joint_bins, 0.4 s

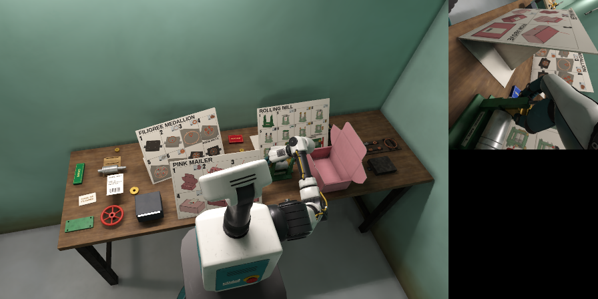R joints 21 35 85 72 -86 -95, 505 -351 121, 39 0 -92, 2 100 1, 17, tips 15 29 124, 24 61 126, 6 62 125, -10 43 56, -22 42 51. Torso joints 432. Base. Camera -317 117 1319, 61 -16 -77, -21 -98 3

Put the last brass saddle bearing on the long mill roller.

128 127 125 127 129 125 7 128 128 128 128 128 128 128 128 128 128 128 128 128 128 128 128 128 128 128
